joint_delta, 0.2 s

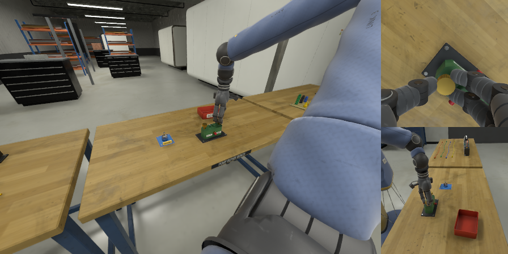R joints 6 135 -24 116 -55 33 9, 470 -703 102, 0 0 -100, -26 96 0, 15, tips 0 -21 176, 15 17 178, -15 17 178. Torso joints 538. Camera 114 -74 477, 59 -62 -52, -73 -69 0

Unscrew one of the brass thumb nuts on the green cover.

R485526487502538510255485t500518493i500488496m500488496 T499
